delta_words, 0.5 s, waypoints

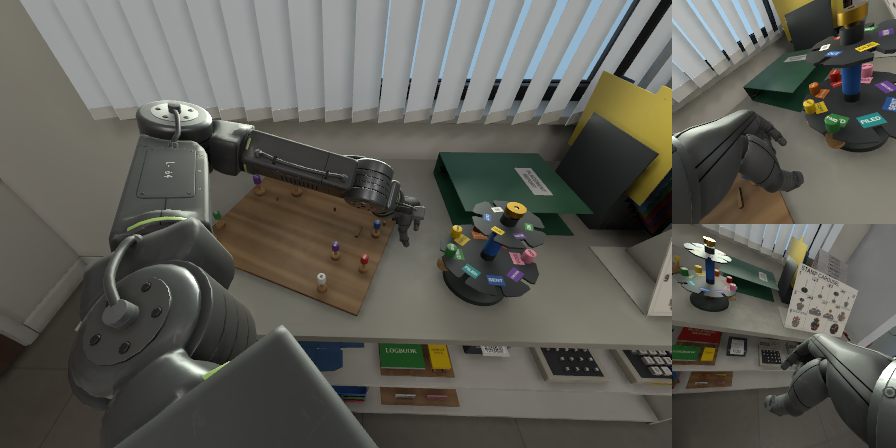R 476 351 -66, -22 96 15, 56 0 83, 26, tips 13 13 104, 13 66 106, 5 37 62, -8 34 56, -18 33 50. L 160 433 406, 25 96 -15, -55 1 -83, 26, tips 12 -13 104, 12 -66 106, 6 -37 62, -9 -34 55, -19 -34 48. Base. Head 49 45. Camera 555, 0 70 71, 100 0 0

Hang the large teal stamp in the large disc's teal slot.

R right 0 tipaway 0 close 1t500500500m500500500r500500500l500500500 L left 212 down 8 away 35 tipnear 2 tipright 3 close 1t500500500i500501500m500500500r500500501l501501502 B500500500 E499500
